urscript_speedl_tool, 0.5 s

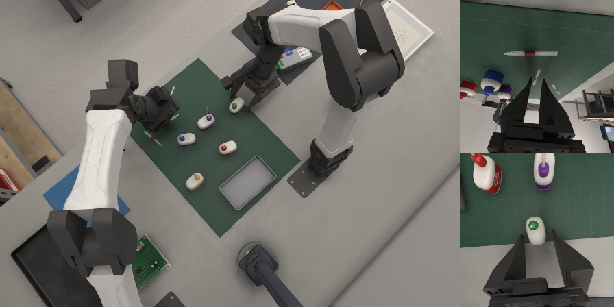R 29 732 313, -27 91 -30, -74 0 67, 53. L -181 736 260, 41 86 30, -58 -1 82, 20. Camera 1556, 0 97 22, 100 0 0

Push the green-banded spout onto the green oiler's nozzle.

speedl(in_tool([0.002, 0.001, 0.012, -0.01, 0.00, 0.00]), a=5) # right
rq_move(112) # right
speedl(in_tool([0.002, -0.005, 0.010, 0.02, 0.00, -0.02]), a=5) # left
rq_move(239) # left
